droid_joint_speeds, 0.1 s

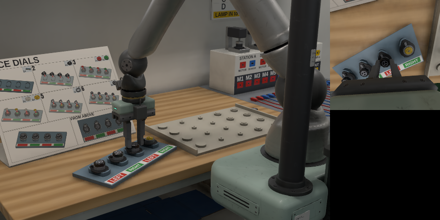R joints -33 28 -1 121 1 31 34, 404 231 49, 1 0 -100, -4 -100 0, 28. Torso joints 509. Base. Camera -608 863 507, 77 -56 -29, -59 -81 0

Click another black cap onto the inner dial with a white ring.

[0.00, 0.05, 0.00, -0.04, 0.00, 0.00, 0.01, 0.83, -0.001, 0.000, 0.000, 0.00]
